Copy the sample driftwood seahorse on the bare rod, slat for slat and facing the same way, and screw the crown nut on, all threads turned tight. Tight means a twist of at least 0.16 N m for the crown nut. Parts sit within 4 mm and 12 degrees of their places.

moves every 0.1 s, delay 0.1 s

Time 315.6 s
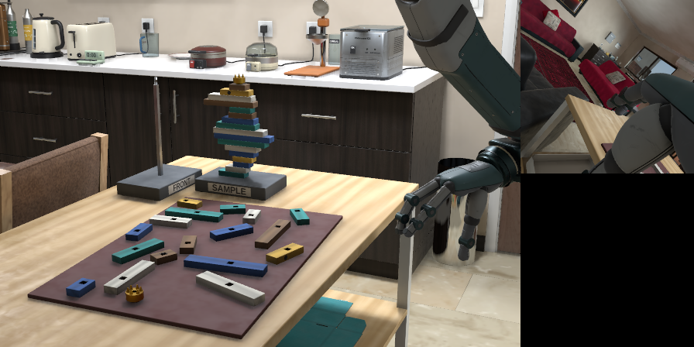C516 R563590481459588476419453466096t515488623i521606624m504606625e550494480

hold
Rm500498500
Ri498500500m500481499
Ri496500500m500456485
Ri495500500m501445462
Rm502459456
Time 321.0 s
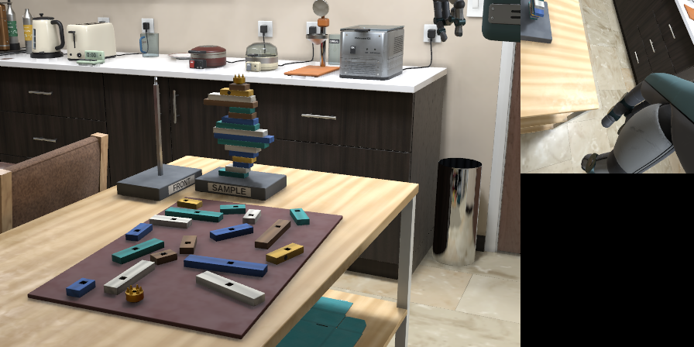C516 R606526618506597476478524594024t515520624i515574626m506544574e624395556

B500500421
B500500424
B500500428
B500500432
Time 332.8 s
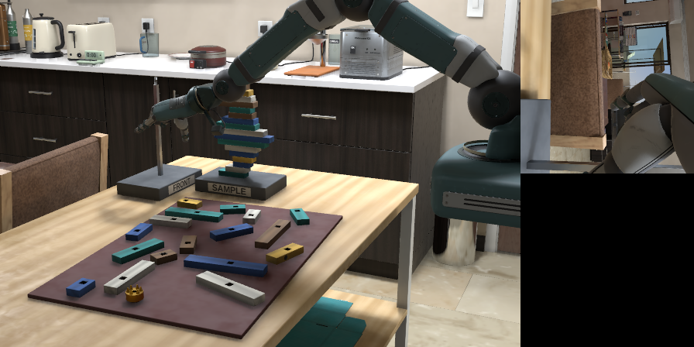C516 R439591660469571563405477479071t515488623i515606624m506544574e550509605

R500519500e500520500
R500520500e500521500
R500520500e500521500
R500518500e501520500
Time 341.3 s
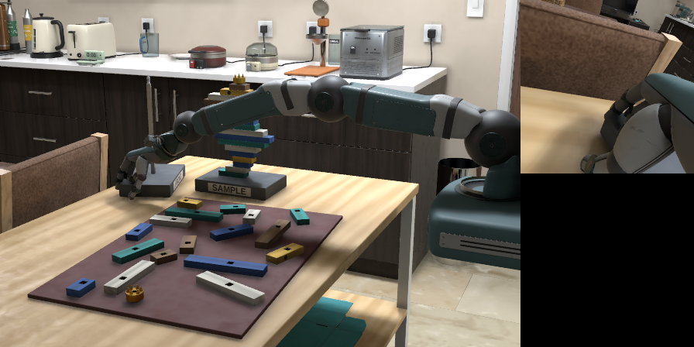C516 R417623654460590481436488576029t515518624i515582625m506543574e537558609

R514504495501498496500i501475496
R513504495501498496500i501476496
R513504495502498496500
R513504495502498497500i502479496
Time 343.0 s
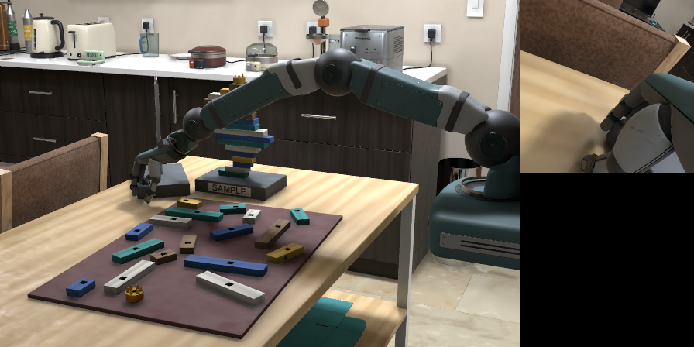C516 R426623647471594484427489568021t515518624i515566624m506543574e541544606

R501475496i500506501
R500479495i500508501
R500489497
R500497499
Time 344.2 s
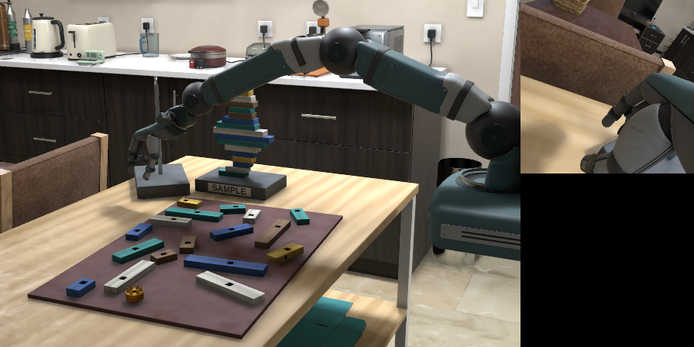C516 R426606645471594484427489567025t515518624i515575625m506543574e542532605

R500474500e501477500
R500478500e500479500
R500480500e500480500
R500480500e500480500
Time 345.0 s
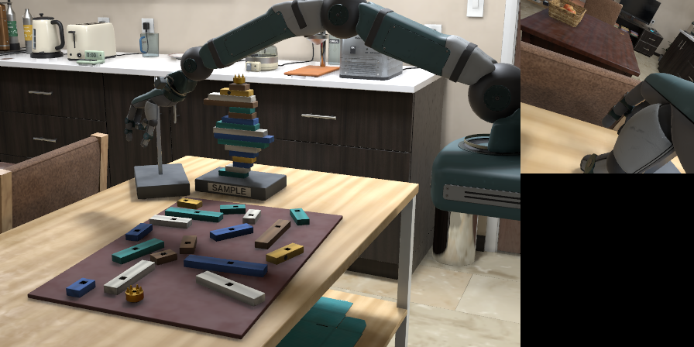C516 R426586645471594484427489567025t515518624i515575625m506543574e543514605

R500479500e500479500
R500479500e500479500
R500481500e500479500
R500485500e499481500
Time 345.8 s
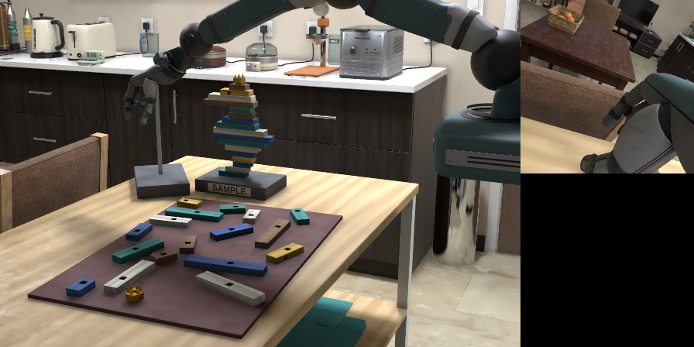C516 R426575645471594484427489567025t515518624i515575625m506543574e542501605

hold
hold
R520495492508492496500t500502500i500499500
R540493483515483493500
R551500478517481492500
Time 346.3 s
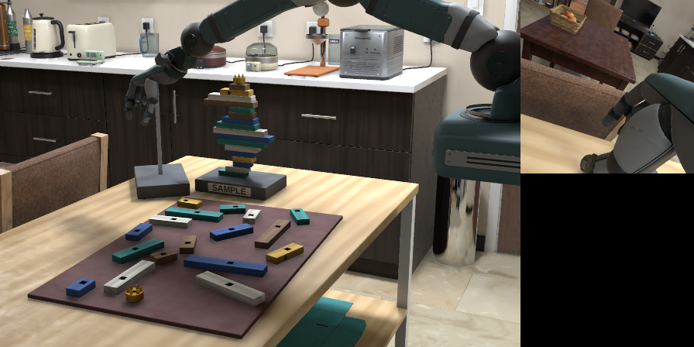C516 R429575644474596487423488563025t515519624i515575625m506543574e544497604

R554514477516482492500
R553523478514483492500
R554524477513485492500
R555523477512486493500
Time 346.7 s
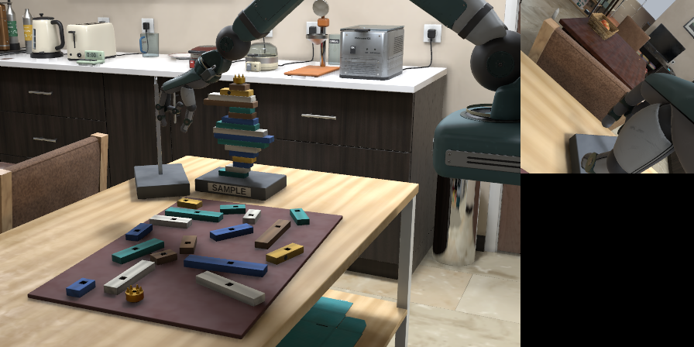C516 R456581635486599508407484533023t515520624i515574625m506543574e557478598

R555524477511486494500
R555525478511487494500
R555525478510488494500
R554525478509488494500
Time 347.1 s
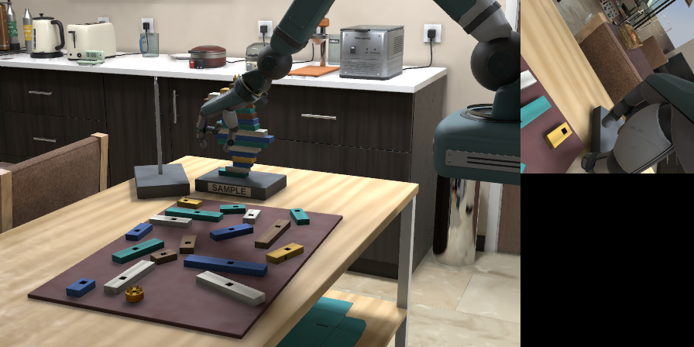C516 R477590627490597521402487514023t515520624i515574625m506543574e562472596

R554526478509489495500
R554527478508489495500
R552527479508490495500
R547527482507491496500
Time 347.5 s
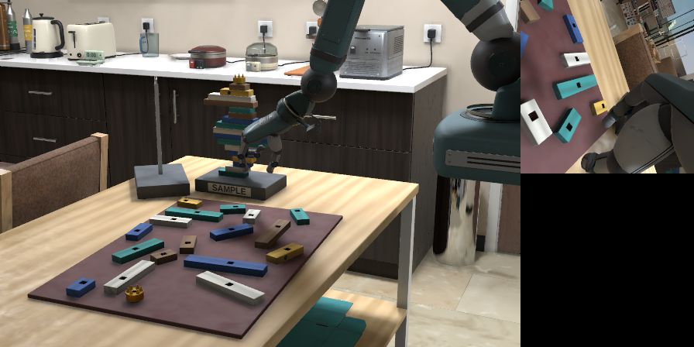C516 R503602617492593535400494494023t515520624i515574625m506543574e563471594

R539527485506492497500
R528525489504495498500
R518522493502497498500
R509513497
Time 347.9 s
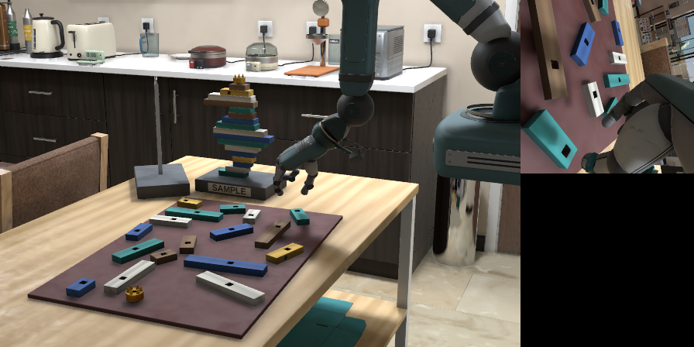C516 R518612612492591541401498484023t515520624i515574625m506543574e558475595

R503504499
R501500500500500500500
hold
R500501500
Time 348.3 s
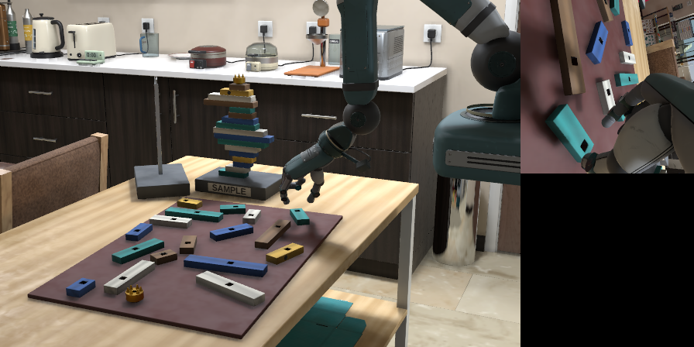C516 R520615611492590542402499483023t515520624i515574625m506543574e556478596

R500509500
R500517500501499500500
R500519500
R500517500500500500500
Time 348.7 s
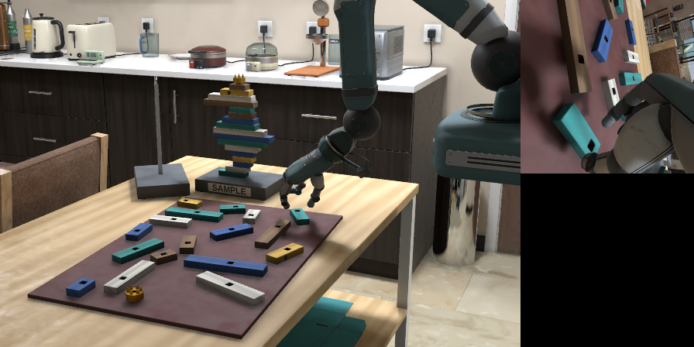C516 R520620611492590542402500482023t515520624i515574625m506543574e551484598

R500510500
hold
hold
hold
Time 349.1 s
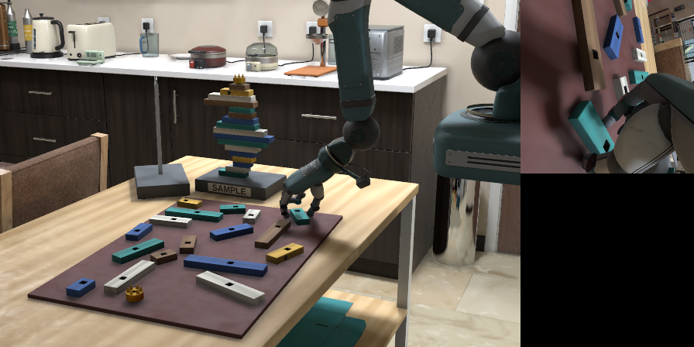C516 R520623611492590542402500482023t515520624i515574625m506543574e549486598

R501499500
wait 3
Rt500505500i500495500
hold
Rt500505500i500495500
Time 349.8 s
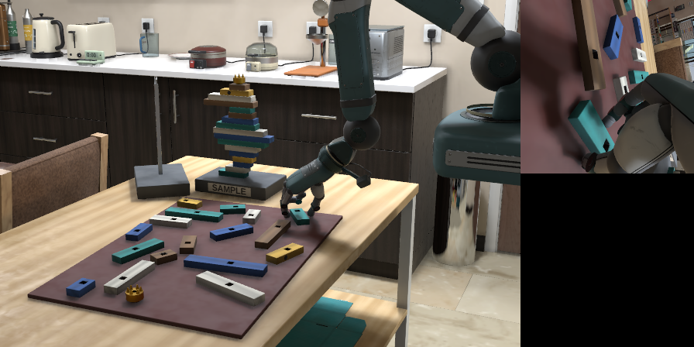C516 R520623611492590542402500482022t515521624i515573625m506543574e549486598

Rt500502500
Rt501508498i501491498m500500498
Rt500503499i500496499m500500499
R501501499507494502500t500507498i500492498m500500498
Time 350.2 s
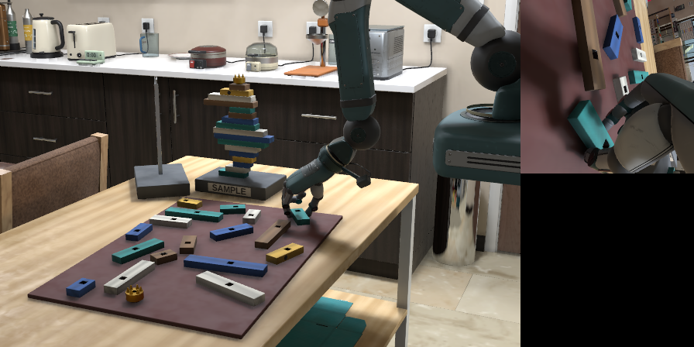C516 R520623611492590542402500482013t516527624i516567625m506543573e549486598

R502502497519483506500t500509498i501491498m500500497
R503502497521482506500t501510498i502490498
R501501499512490503500m500500497
Rt501509498i501491498m500500497
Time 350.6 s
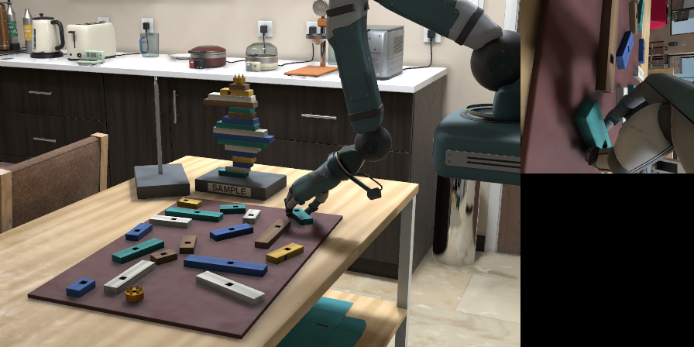C516 R521623610477578558407500463012t515528624i516566625m506543570e545492598

Rt500507498i500493498m500500497
Rt500506499i500494499m500500497
R498495501t501511497i501489497m500500497
R494486504500501500500t502518495i503483494
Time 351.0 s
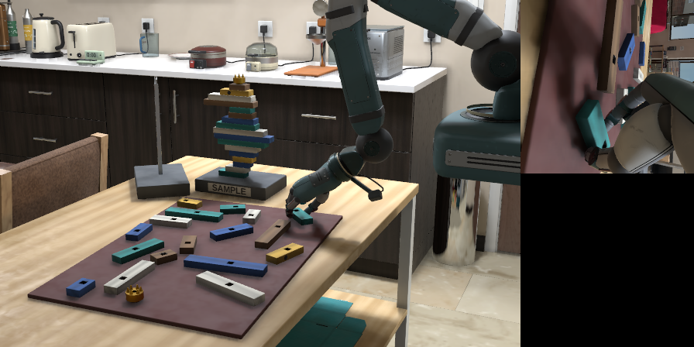C516 R520623611476577559407500462012t515527624i515566625m506544566e545492598

R487477510t502519494i503481493m500501498
R478471515500502500500t502520494i503481494m500501498
R470468520500503500500
R464466525500503500500
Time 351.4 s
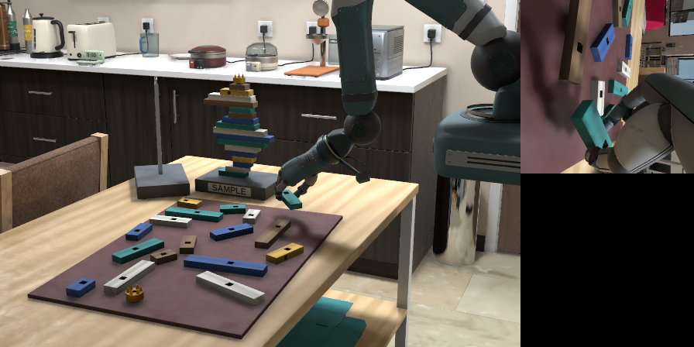C516 R511611617477577559406500465012t515528624i516565625m506544564e554480597

R461466527500503500500m500501499
R460466528500503500500
R460466528500503500500
R460466529500503500500
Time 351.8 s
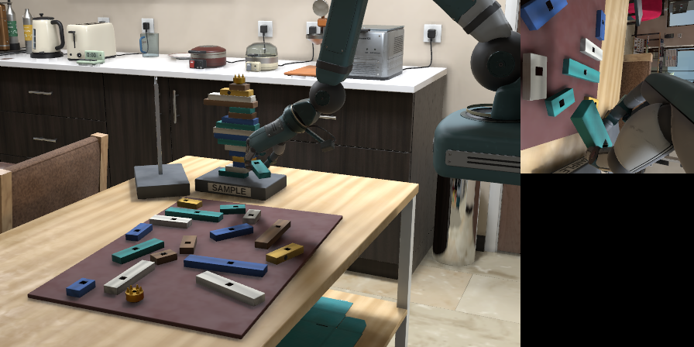C516 R496598627480577560405500468012t515528624i516565625m506545563e561473596

R460467529
R460467529500502500500
R460467529500502501500
R460467529500502501500
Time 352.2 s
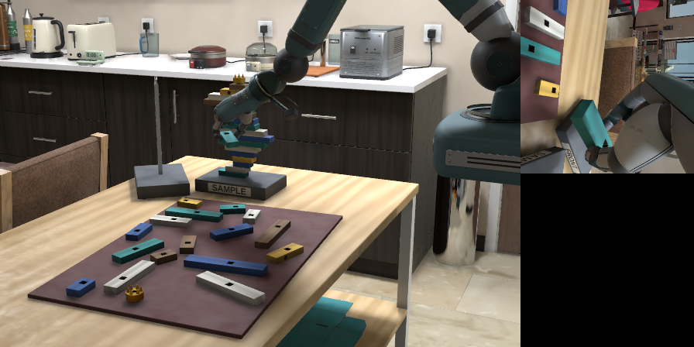C516 R478583640482578561404500472012t515528624i516565625m506545563e564471597

R461467529500502500500
R461466529500502500500
R462466530
R462466530501502501500
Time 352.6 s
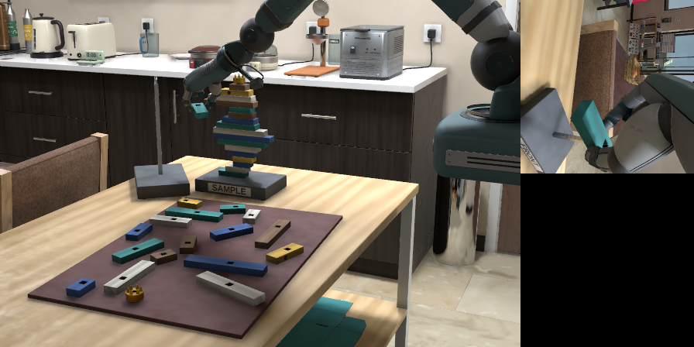C516 R461569653484578561403500475012t515528624i516565625m506545563e562474600

R463466530
R463466531500502501500
R465468530
R469473528501501501500
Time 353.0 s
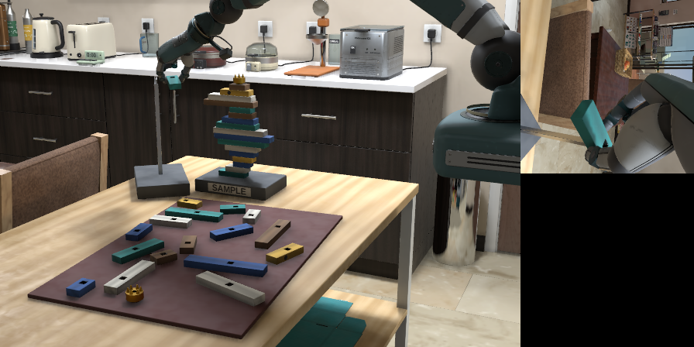C516 R443553668486578561403500478012t515528624i516565625m506545563e554485606

R475483523501501501500
R482497517
R489505510
R496504504
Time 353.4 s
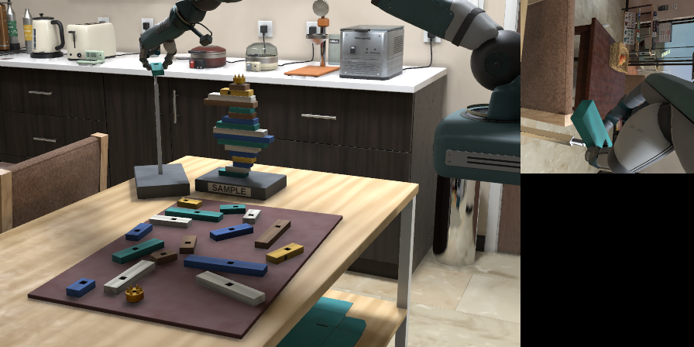C516 R435550675487578562402500479012t515528624i516565625m506545563e547497611

hold
hold
hold
hold
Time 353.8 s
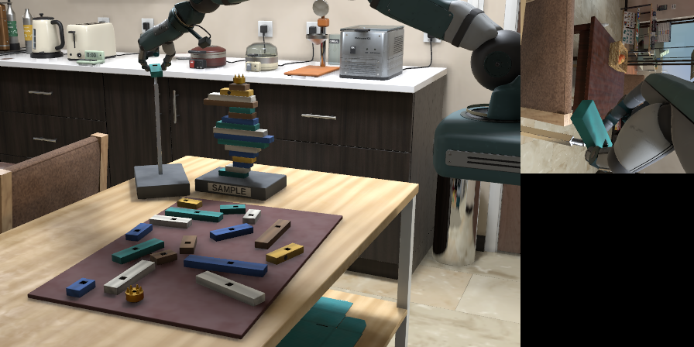C516 R435550675486577562402500479012t515528624i516565625m506545563e547497611

R500499500
R499499500
hold
hold
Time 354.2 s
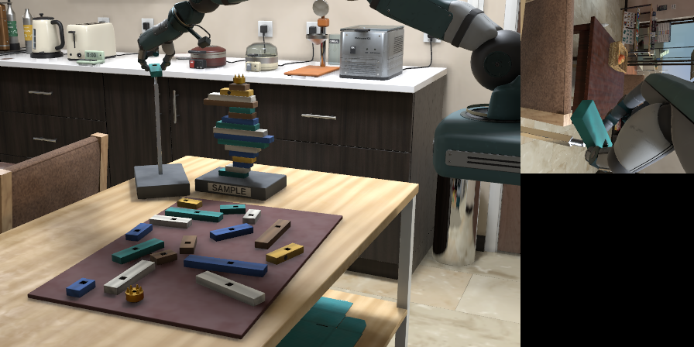C516 R434550675486577562402500479012t515528624i516565625m506545563e547497611

hold
R500502502494505500500
R500504504489508499500t503520494
R500505503492506499500
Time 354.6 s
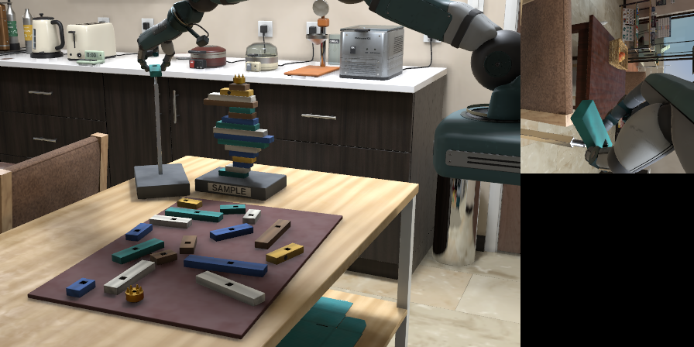C516 R434551676491582556401499485012t515528624i516565625m506545563e545502612

R500504501
R500506500
R500509500
R500513500
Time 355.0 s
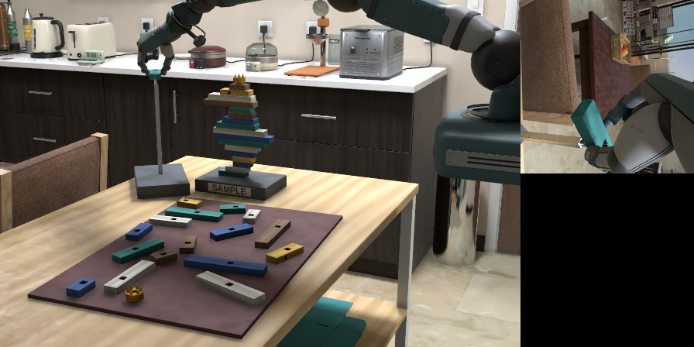C516 R434553676492583554401499487012t516528624i516565625m506545563e545503613

R500514500
R500514500
R500512500
R500506500
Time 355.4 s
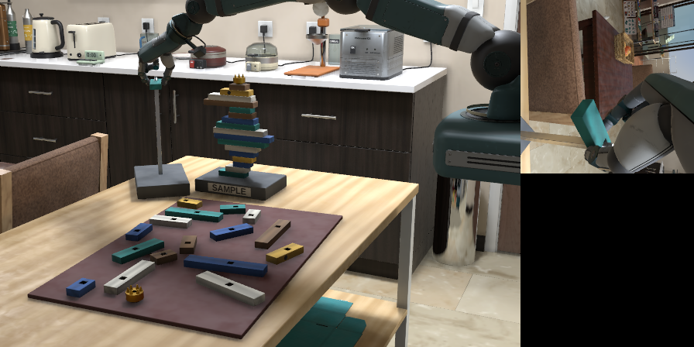C516 R434560676492583555401499487012t516528624i516565625m506545563e544504613

hold
hold
R500522500
R500543500
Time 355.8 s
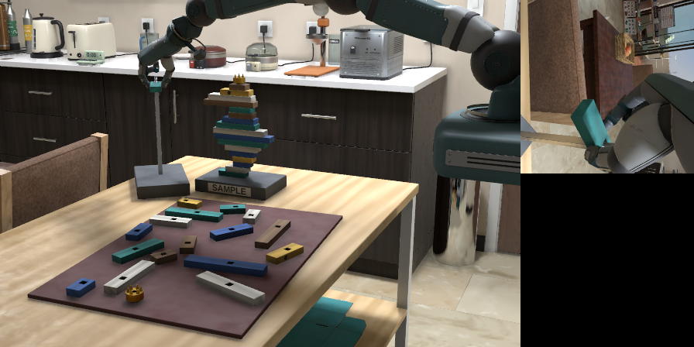C516 R434561676491583555401498487012t516528624i516565625m506545563e544504613

R499552500
R500551500
R500550500
R500550500
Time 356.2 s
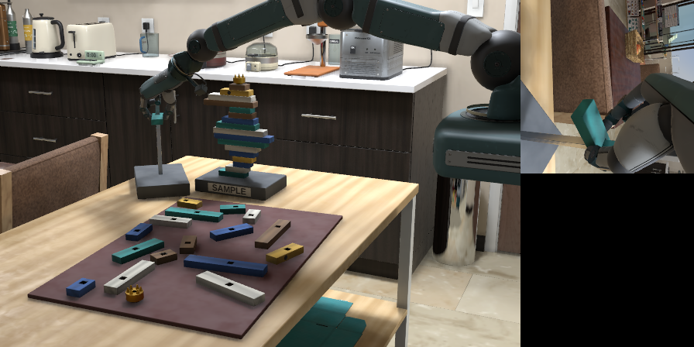C516 R434583676492583554401499487012t516528624i516565625m506545563e542512614

R500550500
R500550499
R500550499
R500548500
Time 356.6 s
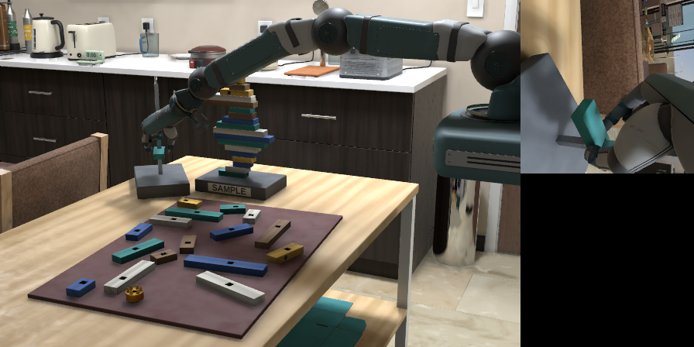C516 R434605676492584554401499487012t516528624i516565625m506545563e540525616

R500532500
R500513500
R500502499
R500501499
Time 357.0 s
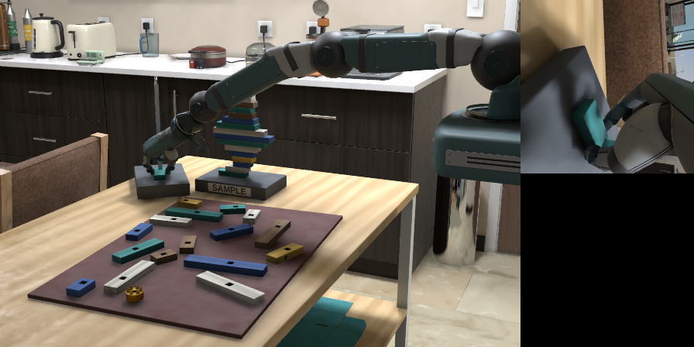C516 R434617676492583555401499487012t516528624i516565625m506545563e539537616

R500501500
hold
Rt502515496i502485495
Rt500505499i500495499
Rt500499500i500501500
Rt500497500i500503500
Rt500495500i500505500
Rt500490500i500509500m500499505
Rt500489500i500507500m500498507
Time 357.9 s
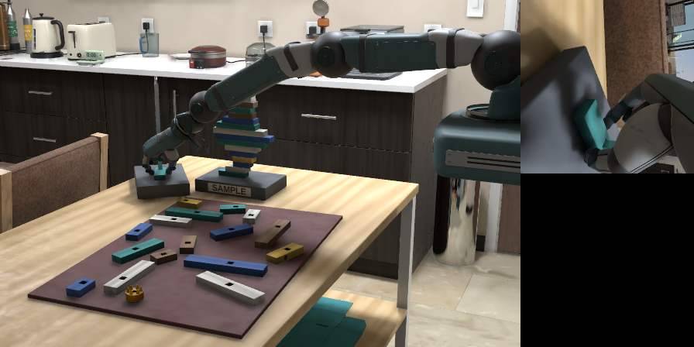C516 R434617676492583555401499487020t515524624i516572625m506545564e539537616

Rt500490500i499504500m500498507
Rt500493500m500500506
Rm500500505
hold
